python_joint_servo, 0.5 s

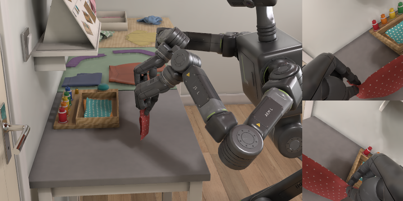R joints 102 23 -76 116 54 -93 87, 504 11 921, 9 16 -98, 99 5 10, 0, tips 14 42 123, 17 54 124, 7 45 63, -10 43 56, -22 41 51. L joints 75 48 -41 124 58 -92 54, 512 170 921, 8 -18 -98, -99 11 -10, 0, tips 13 -42 124, 22 -51 126, 7 -45 63, -10 -43 56, -22 -42 51. Torso joints 156. Base. Camera 613 1449 1478, -9 -92 -38, -100 9 0
right.servo_j([1.784, 0.408, -1.319, 2.019, 0.938, -1.619, 1.512])
right.gripper.move(0.000)
right.move_thumb(0.014, 0.042, 0.123)
right.move_index(0.017, 0.054, 0.124)
right.move_middle(0.007, 0.045, 0.063)
right.move_ring(-0.010, 0.043, 0.056)
right.move_little(-0.022, 0.041, 0.051)
left.servo_j([1.311, 0.834, -0.709, 2.160, 1.010, -1.604, 0.942])
left.gripper.move(0.000)
left.move_thumb(0.013, -0.042, 0.124)
left.move_index(0.022, -0.051, 0.126)
left.move_middle(0.007, -0.045, 0.063)
left.move_ring(-0.010, -0.043, 0.056)
left.move_little(-0.022, -0.042, 0.051)
torso.move(0.156)
base.move(0.000, 0.000, 0.000)

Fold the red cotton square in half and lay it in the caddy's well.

right.servo_j([1.750, 0.601, -1.269, 2.066, 0.978, -1.540, 1.367])
right.move_thumb(0.017, 0.051, 0.119)
right.move_index(0.018, 0.044, 0.120)
right.move_middle(0.007, 0.044, 0.063)
right.move_little(-0.021, 0.041, 0.051)
left.servo_j([1.389, 0.630, -0.816, 2.103, 0.886, -1.696, 1.054])
left.move_thumb(0.016, -0.058, 0.119)
left.move_index(0.019, -0.035, 0.119)
left.move_middle(0.007, -0.044, 0.063)
left.move_ring(-0.010, -0.044, 0.055)
left.move_little(-0.021, -0.041, 0.051)
